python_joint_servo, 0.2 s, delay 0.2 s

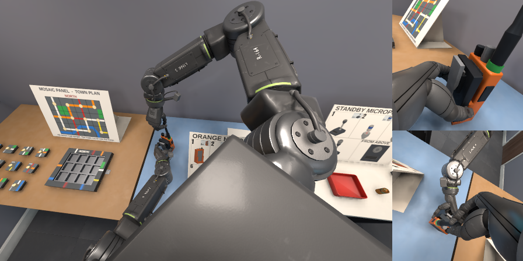R joints 103 47 -126 106 -73 55 118, 445 -206 245, 12 -35 -93, -31 87 -37, 2, tips 10 32 105, 19 43 104, 4 49 105, -8 36 47, -18 35 43. L joints 25 -3 -78 58 -50 -36 159, 458 -184 47, 28 -78 -56, -94 -34 -1, 51, tips 14 -8 104, 21 -72 105, 6 -72 105, -9 -36 47, -18 -35 42. Torso joints 881. Base. Head -45 57. Camera 101 -51 738, 38 -39 -84, -71 -70 0
right.servo_j([1.806, 0.828, -2.193, 1.853, -1.274, 0.962, 2.064])
right.gripper.move(0.002)
right.move_thumb(0.010, 0.032, 0.105)
right.move_index(0.019, 0.043, 0.104)
right.move_middle(0.004, 0.049, 0.105)
right.move_ring(-0.008, 0.036, 0.047)
right.move_little(-0.018, 0.035, 0.043)
left.servo_j([0.429, -0.056, -1.366, 1.012, -0.868, -0.630, 2.778])
left.gripper.move(0.051)
left.move_thumb(0.014, -0.008, 0.104)
left.move_index(0.021, -0.072, 0.105)
left.move_middle(0.006, -0.072, 0.105)
left.move_ring(-0.009, -0.036, 0.047)
left.move_little(-0.018, -0.035, 0.042)
torso.move(0.881)
base.move(0.000, 0.000, 0.000)
head.move(-0.791, 0.995)

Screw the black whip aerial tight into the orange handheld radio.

right.servo_j([1.799, 0.877, -2.180, 1.901, -1.453, 0.875, 2.725])
right.gripper.move(0.000)
right.move_thumb(0.014, 0.046, 0.100)
right.move_index(0.018, 0.039, 0.103)
right.move_middle(0.005, 0.041, 0.102)
left.servo_j([0.429, -0.063, -1.365, 0.995, -0.870, -0.624, 2.786])
left.gripper.move(0.037)
left.move_thumb(0.014, -0.045, 0.094)
left.move_index(0.019, -0.052, 0.103)
left.move_middle(0.005, -0.055, 0.102)
left.move_ring(-0.009, -0.036, 0.046)
head.move(-0.788, 0.994)
